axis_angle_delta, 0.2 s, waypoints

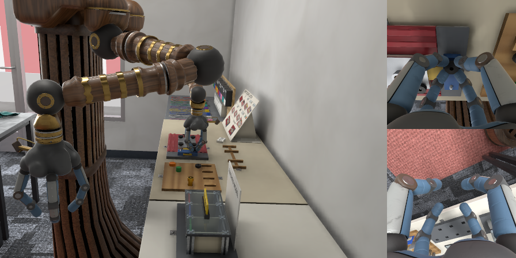R 48 -721 198, 0 0 -100, 94 34 0, 60, tips 0 -40 179, 40 0 179, 0 40 179, -40 0 179. L 440 148 58, 0 1 -100, 72 -69 -1, 22, tips 0 21 178, 21 0 179, 0 -21 178, -21 0 178. Base. Camera 350 -1459 644, 5 96 -29, 100 -3 5

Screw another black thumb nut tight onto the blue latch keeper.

right position: 0.0 0.0 0.0; gripper: 6.0; thumb: 0.0 0.0 0.0; index: 0.0 0.0 0.1; middle: 0.0 0.0 0.1; ring: 0.0 0.0 0.1
left position: 0.0 0.1 0.1; rotation: 0.00 0.02 -1.00 26.6; gripper: 0.8; thumb: 0.0 -1.3 -0.7; index: -2.0 0.1 -1.2; middle: 0.0 1.8 -1.1; ring: 1.9 0.0 -1.1
base: 0.0 0.0 0.0
